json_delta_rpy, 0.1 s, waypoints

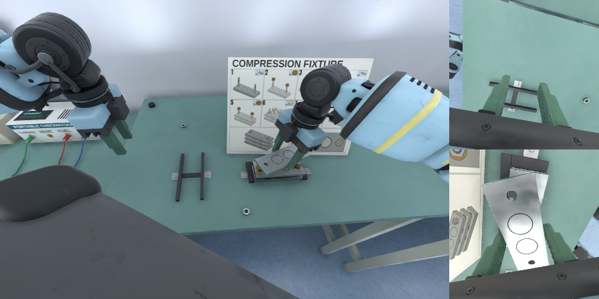R 527 6 93, -12 10 -99, -64 -77 0, 56. L 341 370 170, 0 0 -100, 88 48 0, 41. Base. Head 25 50. Camera 190 32 471, 59 27 -76, 42 -91 0

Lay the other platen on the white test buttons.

{"right": {"position": {"x": -0.3, "y": 0.7, "z": 0.1}, "rotation": {"roll": 0.0, "pitch": 0.0, "yaw": -11.9}, "grip": 0.42}, "left": {"position": {"x": -0.9, "y": 0.3, "z": 0.6}, "rotation": {"roll": 0.1, "pitch": -0.1, "yaw": 0.6}}, "base": {"forward": 0.0, "left": 0.1, "turn_left": 0.0}, "head": {"pan": -0.1, "tilt": 0.0}}
